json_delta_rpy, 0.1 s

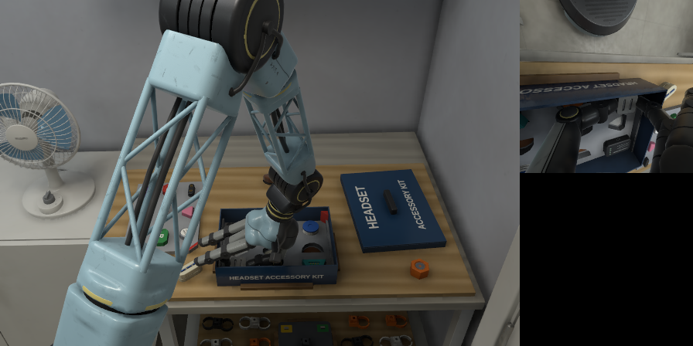R 469 -281 43, 8 33 -94, 21 92 34, 30, tips 0 7 166, 30 126 156, 0 60 178, -30 123 159. Base. Camera -302 -151 943, 77 -15 -63, -22 -98 -3

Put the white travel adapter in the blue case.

{"arm": {"thumb": {"thumb_x": 0.0, "thumb_y": -6.7, "thumb_z": 3.9}, "middle": {"middle_x": 0.0, "middle_y": 18.8, "middle_z": 0.0}}}
